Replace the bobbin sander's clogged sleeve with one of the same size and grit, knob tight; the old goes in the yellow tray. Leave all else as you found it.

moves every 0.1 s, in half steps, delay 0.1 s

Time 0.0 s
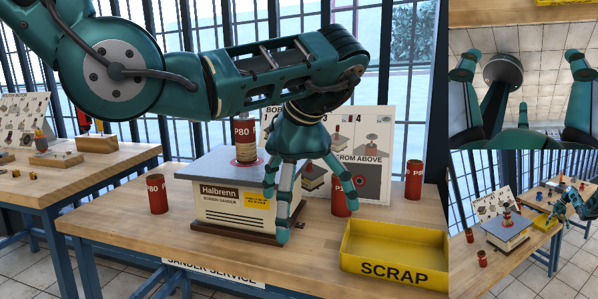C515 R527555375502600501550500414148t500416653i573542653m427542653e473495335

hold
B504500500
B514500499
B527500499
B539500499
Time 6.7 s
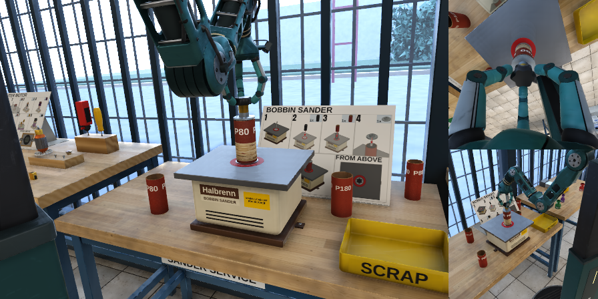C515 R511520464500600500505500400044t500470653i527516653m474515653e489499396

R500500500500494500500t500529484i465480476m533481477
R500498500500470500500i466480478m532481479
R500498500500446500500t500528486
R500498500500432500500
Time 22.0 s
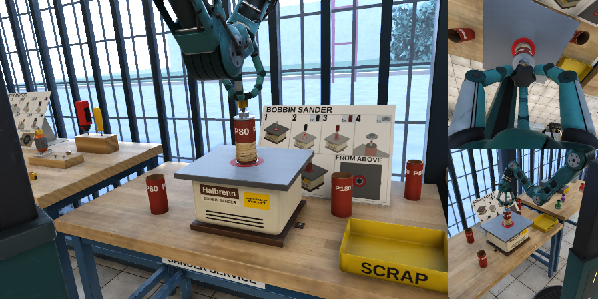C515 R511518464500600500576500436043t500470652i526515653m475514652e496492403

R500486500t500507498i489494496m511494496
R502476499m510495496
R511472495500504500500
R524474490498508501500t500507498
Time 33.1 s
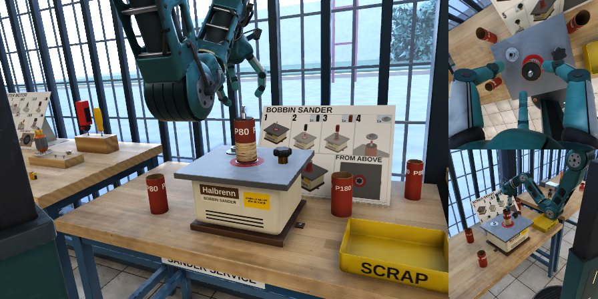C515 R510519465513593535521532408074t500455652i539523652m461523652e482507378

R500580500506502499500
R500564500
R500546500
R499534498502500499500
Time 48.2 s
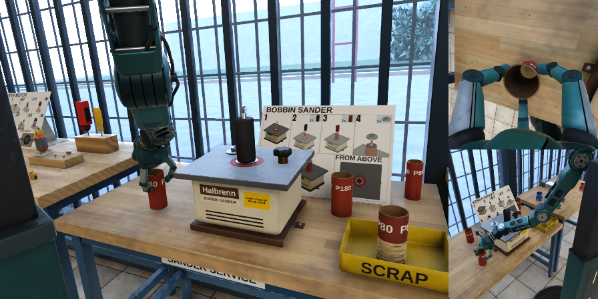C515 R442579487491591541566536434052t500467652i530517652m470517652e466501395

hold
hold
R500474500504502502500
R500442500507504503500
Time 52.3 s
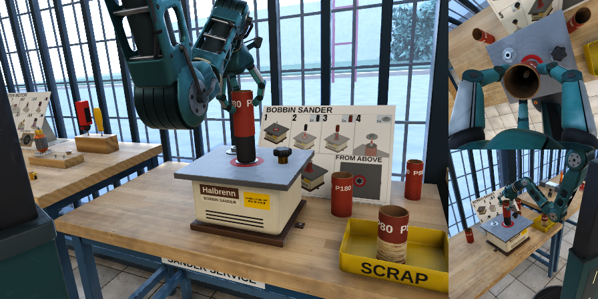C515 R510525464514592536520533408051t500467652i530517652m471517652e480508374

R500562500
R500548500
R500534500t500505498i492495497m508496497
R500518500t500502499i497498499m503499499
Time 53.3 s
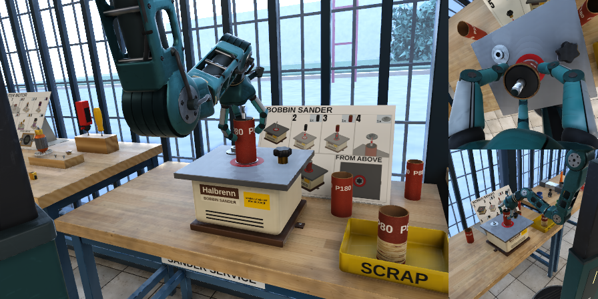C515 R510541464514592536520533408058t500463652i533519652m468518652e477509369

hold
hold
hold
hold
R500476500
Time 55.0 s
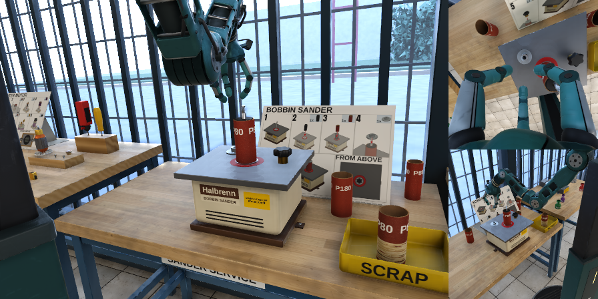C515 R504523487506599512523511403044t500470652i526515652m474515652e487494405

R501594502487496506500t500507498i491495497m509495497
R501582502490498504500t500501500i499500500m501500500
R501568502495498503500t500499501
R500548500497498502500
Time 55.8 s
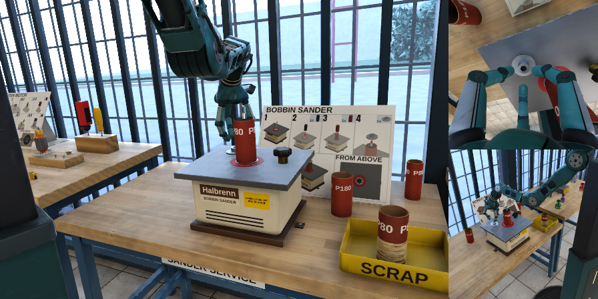C515 R504550488500600500526500403037t500473652i523513652m477513652e488491408

hold
R499520498
R501538497t500503499i495497498m504497498
R501540497t500501500i500500501m501500500
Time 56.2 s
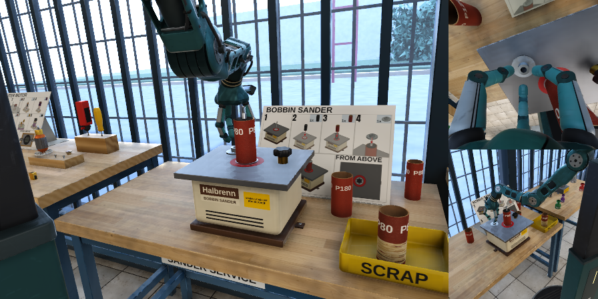C515 R504552488500600500526500403037t500473652i523513652m477513652e488491408

R500528500t500502499i497498499m503498499
R500514500t500499501i502501501m499501501
R500504500
hold
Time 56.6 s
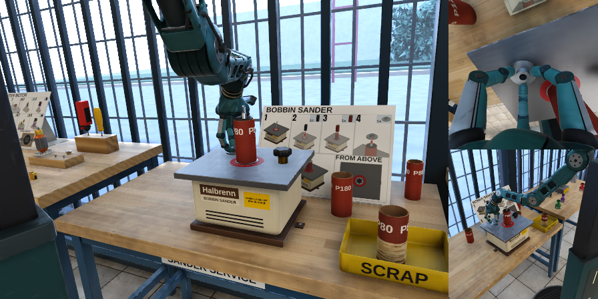C515 R504558488500600500526500403033t500475652i521512652m479512652e488491409

Rt500502500i498499500m501499500
Rt500508500i493496500m507496500
Ri495497500m505497500
Rt500504498i495497498m505497498
Rt500507497i491495496m509495496
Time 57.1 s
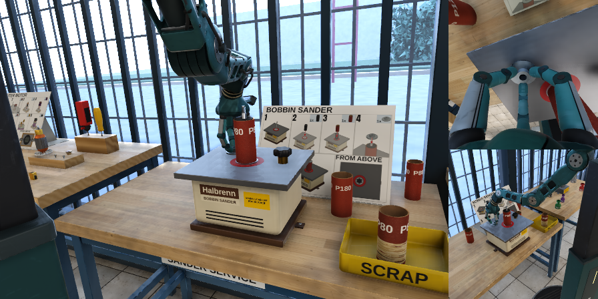C515 R504558488500600500526500403024t500479653i518510653m482510652e488491409

Rt500506497i492496496m507496497
R500496500
R500484500
R500468500
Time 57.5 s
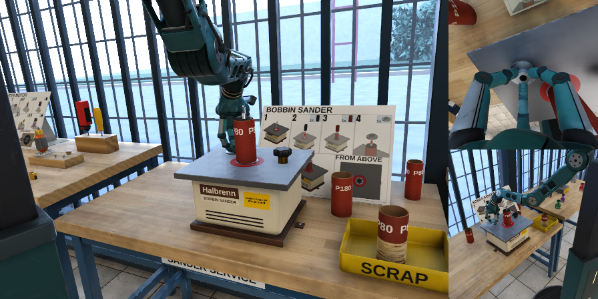C515 R504558488500600500526500403021t500481652i516509652m484509652e488491409

R500450500500502500500m507496497
R500434500i493496497m508495496
R500418500498502501500t500506498i492495496m509495496
R500406500498504501500t500507497i491495495m509494495
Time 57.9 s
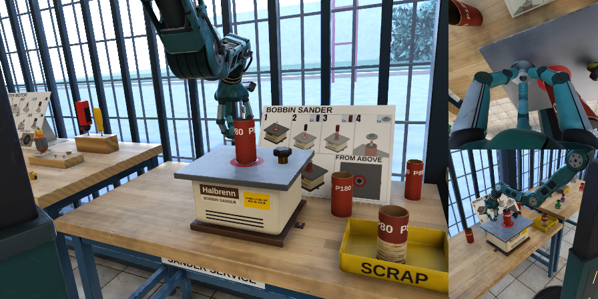C515 R504546488500600501525500403021t500481652i516509652m484509652e488491408

R500398500500506500500
R500394496
R505402478497504499500i491495496
R512416455497506499500
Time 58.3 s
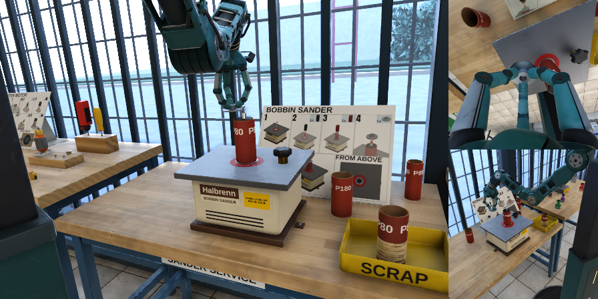C515 R504524487500600501522501402020t500482652i516509651m484509651e489489410

R519446432
R523474415498504501500
R523496418
R518508433498502501500
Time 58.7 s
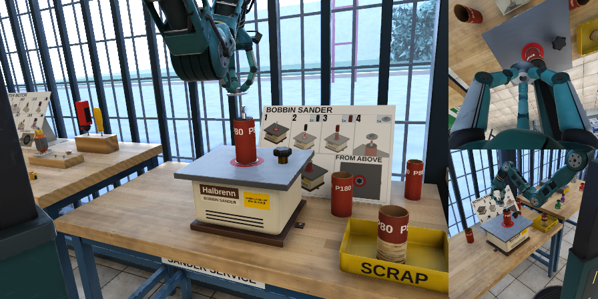C515 R508514472500600501518501402020t500482652i516509651m484509651e490493405

R510518459
R504522483
R501516497
R502508499
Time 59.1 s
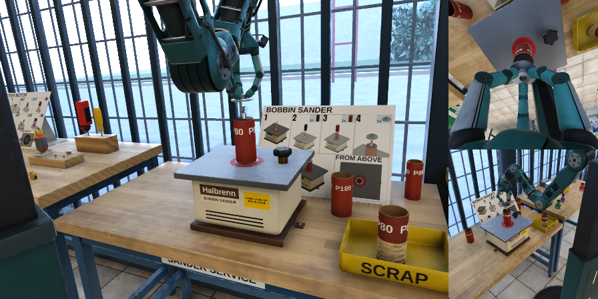C515 R510518465500600500518500402020t500482652i516509651m484509651e490497398

hold
hold
hold
hold
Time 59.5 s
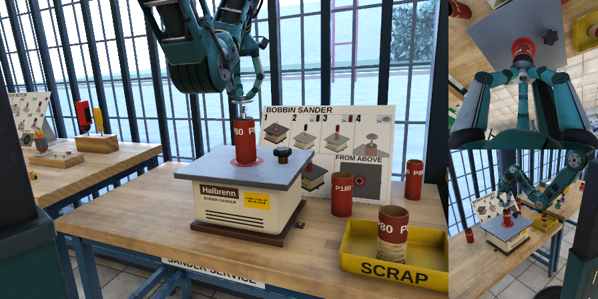C515 R511518464500600500518500402020t500482652i516509651m484509651e490497398

R500504500
R500512500
R500516500
R500518500
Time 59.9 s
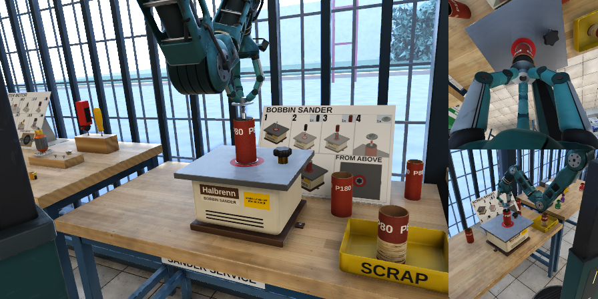C515 R511520465500600500518500402020t500482652i516509651m484509651e490498397

R500520500
R500522500
R500524500
R499524498
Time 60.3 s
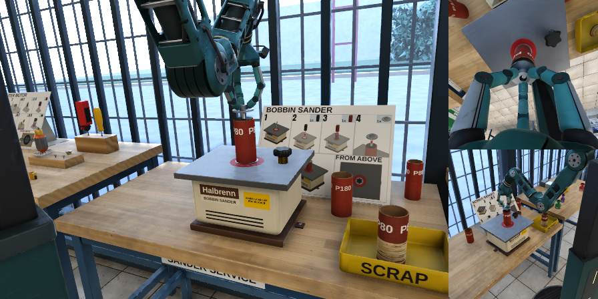C515 R511525465500600500518500402020t500482652i516509651m484509651e489499395

R500520500
R500516500
hold
hold
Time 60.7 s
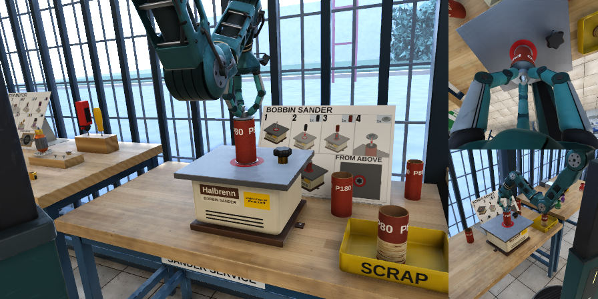C515 R511529465500600500518500402020t500482651i516509652m484509651e489500394

hold
R500500500t500503499i495497498m505497498
Rt500501500i499500500m501500500
Rt500499500i501500500m499500500
Rt500498500i501501500m499501500
Rt500498500i502501500m498501500
Rt500497500i502501500m498501500
Rt500497500i503502500m497502500
Rt500497500i504502500m497502500
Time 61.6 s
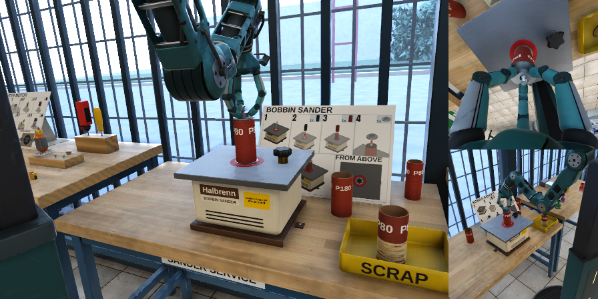C515 R511529465500600500518500402027t500478652i519511652m481511652e489500393

Rt500497500m497502500
hold
R500488500t500494500i505503500m495503500
R500464500t500489500i509505500m491505500
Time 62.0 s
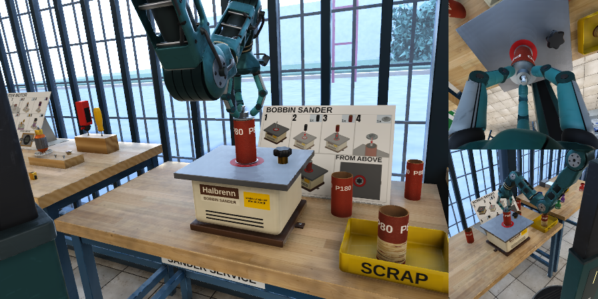C515 R511529464500600500518500402034t500474652i522513652m478513652e489500393

R511448495t500488500i510506500m490506500
R534446486
R559462478
R581484471
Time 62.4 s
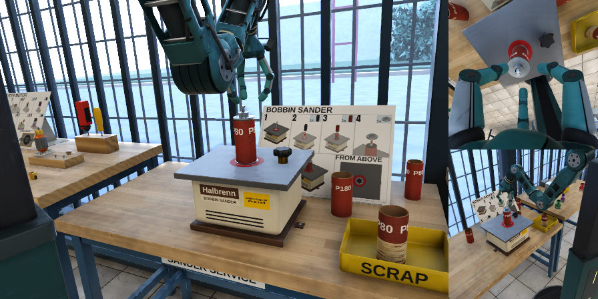C515 R516518463500600500518500402058t500462652i532518652m468518652e492498396

R586518468
R574550471
R547574481
R521586492
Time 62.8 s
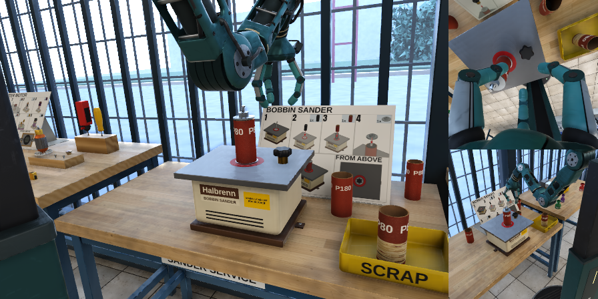C515 R532525457500600500518500402060t500461652i533519652m467519652e499497394

R504582500
R500572500
R500556500
R499540498
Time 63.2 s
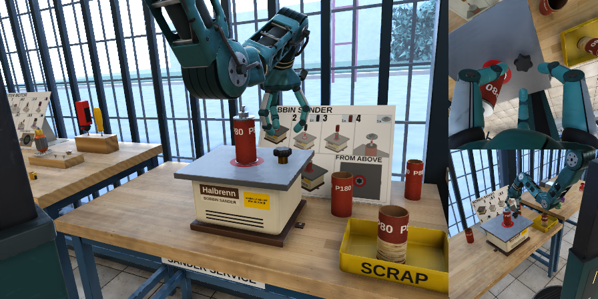C515 R534541456500600499518499402060t500461652i533519652m467519652e497499389

R500522500
R500510500
hold
hold
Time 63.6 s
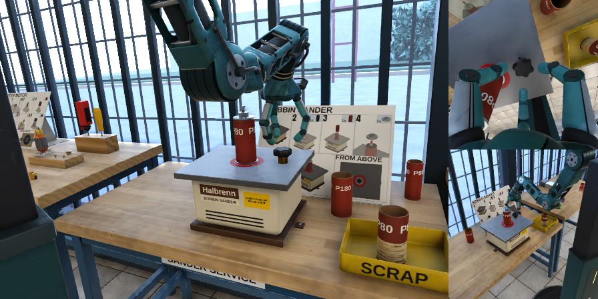C515 R534546456500600500518500402060t500461652i533519652m467519652e496500388

R500500500
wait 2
R500520500500510500500i499499500
R500540500500520500500t500504499i495497499m505497499
R500542500500520500500t500501500i499499500m501499500
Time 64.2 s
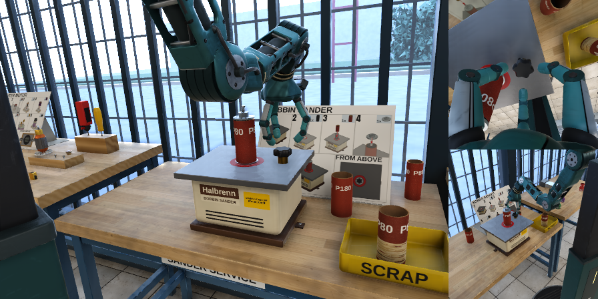C515 R534547456500600500515500401060t500461652i533519652m467519652e496500388

R500530500502516499500t500501500i498499500m502499500
R500516500t500504500i494497499m505497499
R500506500t500500501i499500500m500500501
R500500500500500500500t500500501i502501501m498501501
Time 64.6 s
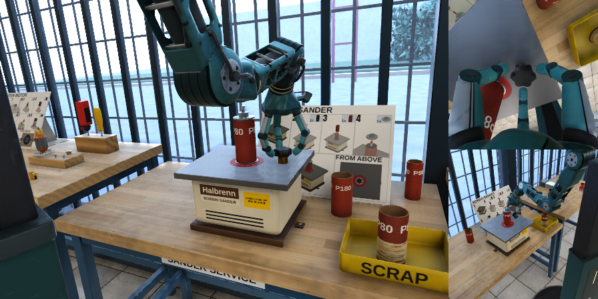C515 R534554456500600500503500400052t500464652i529517652m470517652e494502386

Rt500501501i499500501m500500501
Rt500508500i493496500m507496500
Rt500510500i493496500
Rt500503499i496498499m504498499
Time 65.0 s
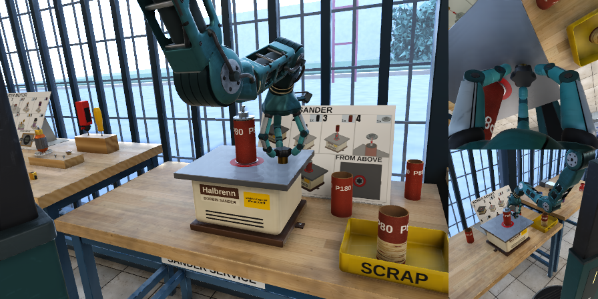C515 R534554456500600500503500400045t500469653i526515653m473516653e494502386

Rt500505497i493496496m507496496
hold
R500498500i493496497m506496497
R500482500500496500500m506497498
R500464500500492500500
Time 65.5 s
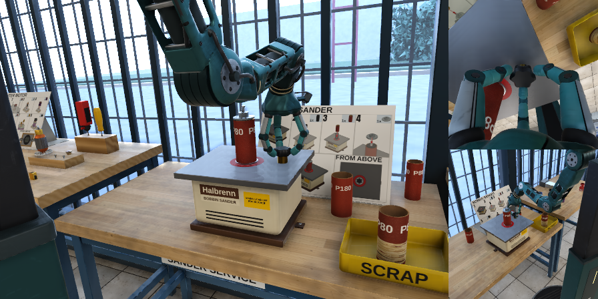C515 R534554456500600500503500400044t500469652i525515652m474515651e494502386

R500442500500486500500
R500426500500480500500
R501410502500472500500
R501404502498466501500
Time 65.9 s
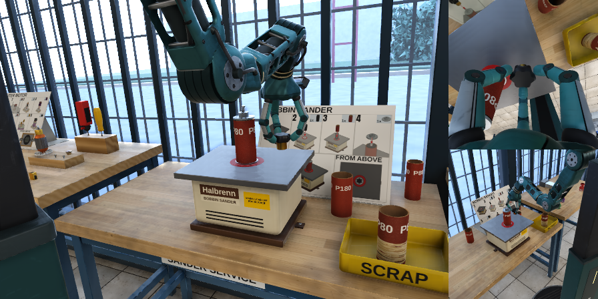C515 R533543456500600500513500401044t500469652i525515652m474515651e496500388

R500402500498464501500
R496406500498462501500
R479412508500460500500
R458424516498460501500
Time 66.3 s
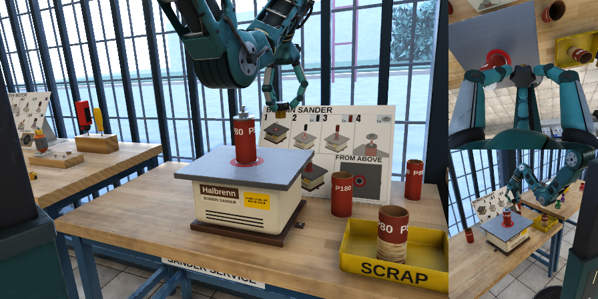C515 R533522456501600500539500408044t500469652i525515652m474515651e502495394

R433450525498462501500
R417474530498466501500
R419494529498472501500
R436506525500480500500
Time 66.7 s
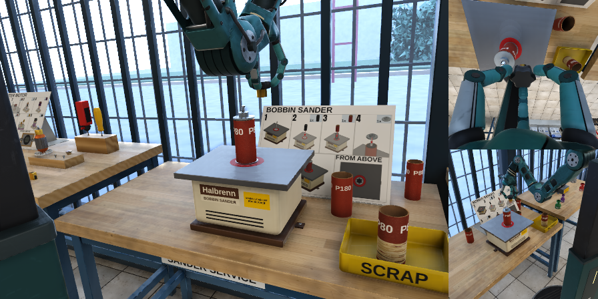C515 R520511461501600500563499422044t500469652i525515652m474515651e501491402

R460516515501486502500
R483522506501492502500
R496516500
R499508498
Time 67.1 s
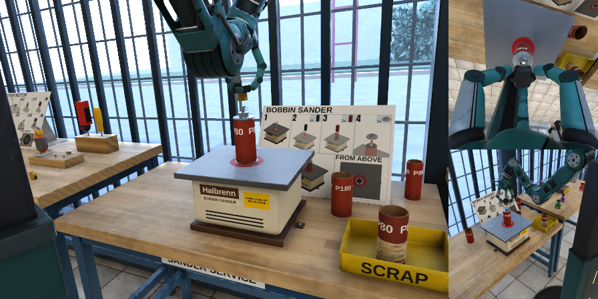C515 R511514465501600500572500430044t500469652i525515652m474515651e497492403

R500502500
hold
hold
hold
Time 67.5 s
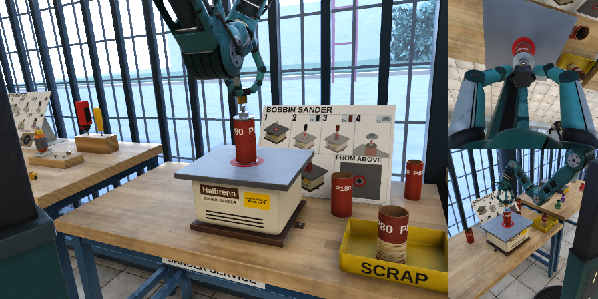C515 R511515464500600500572500430044t500469652i525515652m474515651e496492403

R502502499t500507498i492495497m508495497
R502508499t500512496i485491494m515491494
R502512499t500516494i480488491m519489491
R502514499
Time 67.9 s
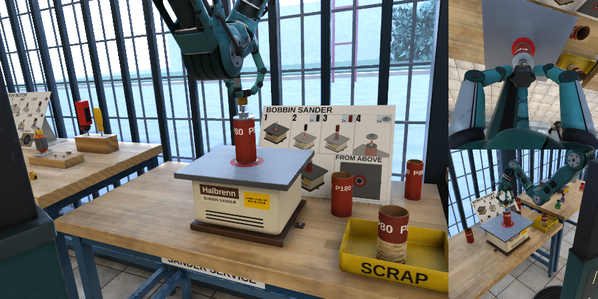C515 R511516464500600500572500430042t500470652i525514651m475515651e496493403

R500516500
R499516498500504500500m519489492
R499510498500534500500
R500502500500566500500
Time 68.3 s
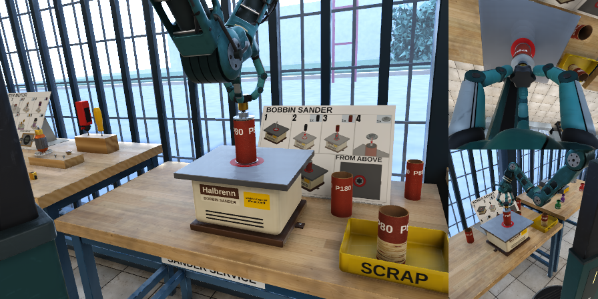C515 R511519464500600500569500427042t500470652i525514651m475515651e496494401

R497502499500580500500
R498502501500582500500
R498502501500582500500
R498500501500578500500
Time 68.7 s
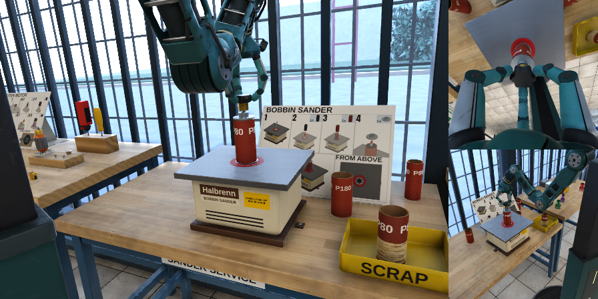C515 R511519464500600500517500401042t500470652i525514651m475515651e491497397

R498496501500550500500
R498490501
hold
hold
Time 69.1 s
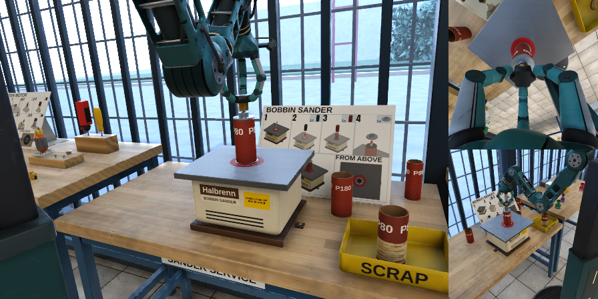C515 R511519464500600499488499401042t500470652i525514652m475515652e488499396

R500490500502500499500
hold
R498492501t500512496i485491494m514491494
R498496501t500504499i495497498m505497498
R498500501t500499500i501500500m499500500
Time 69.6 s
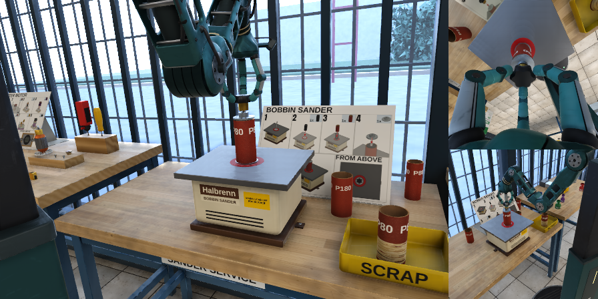C515 R511519464500600500488500401042t500470652i525515652m475515652e488499396

Rt500499500
Rt500498500i501501500m499501500
R500502500t500498500i501501500m498501500
Rt500494500i505503500m494503500
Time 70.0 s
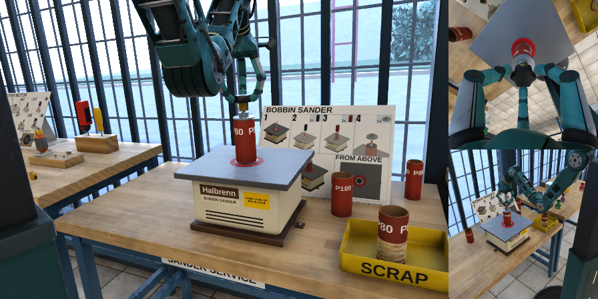C515 R511519464500600500488500401047t500468652i528516652m473516652e488499396

Rt500493500i508505500m493504500
Ri507504500
Ri504502500
R500500500500492500500
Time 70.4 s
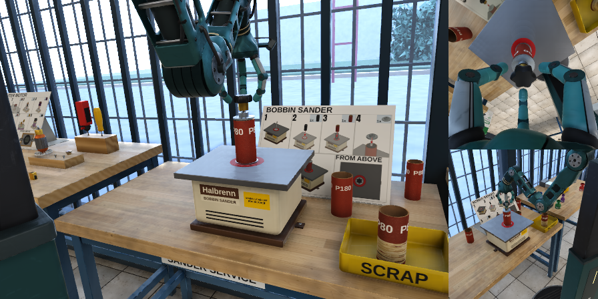C515 R511519464500600500488500401062t500461652i535520652m466520652e488499396

R500500500500456500500
R497500495500424500500t500499500
R477500470500442500500
R460498450500476500500
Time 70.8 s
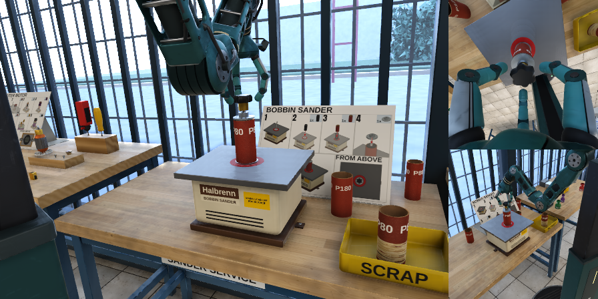C515 R510519463500600500523500403064t500460652i535520652m466520652e490498397

R486498466500488500500
R523498500498486501500
R541502517498490501500
R545502519
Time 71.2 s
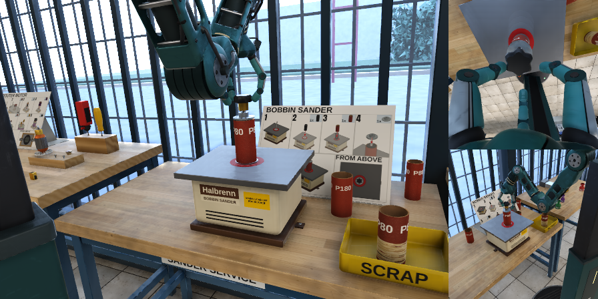C515 R509519458500600500534500406066t500457652i535520652m466520652e490500393

R545502508t500504500
R542502496t500507500
R536502483t500508500
R527502474t500509499
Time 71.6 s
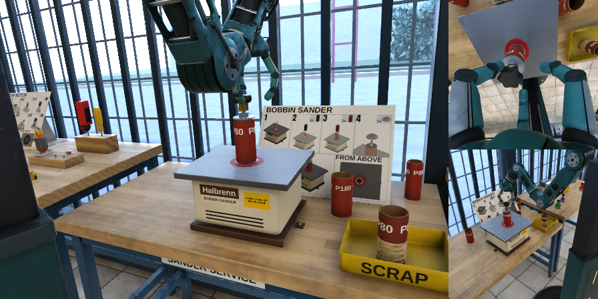C515 R517519461500600501535500406068t500454653i535520652m466520652e494497396

R516502469t500511498
R504502465t500513498
R489502460t500513498
R476502461t500510498
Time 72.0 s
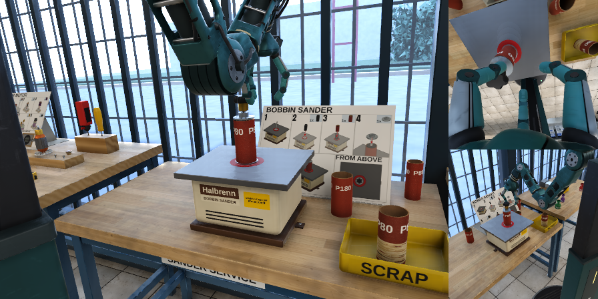C515 R522519456501600501533500406063t500461652i535520652m466520652e496498393

R462500469
R458500481t500498501
R458502493t500494502
R464504503t500492502
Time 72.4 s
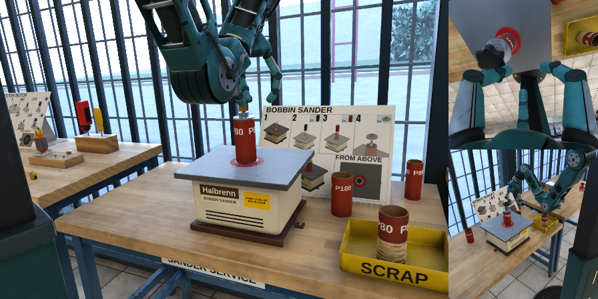C515 R515519449501600500534500406057t500470650i535520652m466520652e492501389

R471504513t500490502
R476502522t500488502
R483502529t500486503
R492502537t500485503
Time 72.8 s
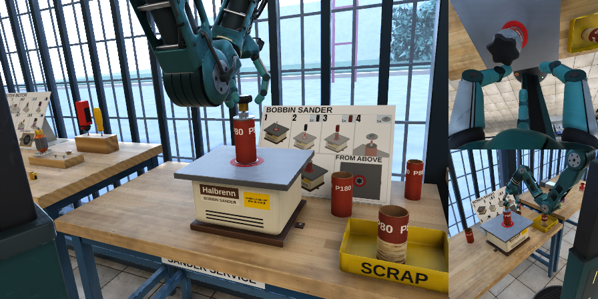C515 R508519451500600500535500406059t500467651i535520652m466520652e489502389

R505502539t500487502
R520502537t500491501
R528500527
R532500518t500501500
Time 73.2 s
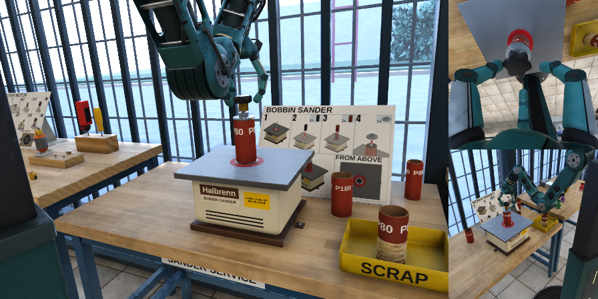C515 R510520459500600499535499406069t500452653i535520652m466520652e490500393

R533500508t500503500
R532498499t500505499
R531500490t500507499
R528502481t500509499
